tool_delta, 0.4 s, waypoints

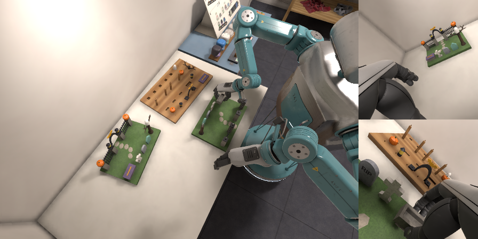R 212 884 579, 0 100 0, -86 0 50, 25, tips 15 26 124, 21 65 126, 4 66 125. L 168 618 152, 0 100 0, 100 0 9, 96, tips 15 12 123, 21 -106 124, 4 -106 125. Base. Camera 941, -2 89 45, 100 2 0

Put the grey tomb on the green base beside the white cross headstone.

R499501503500500501486t502520494i499486496m500496499 L500500500 B500501500
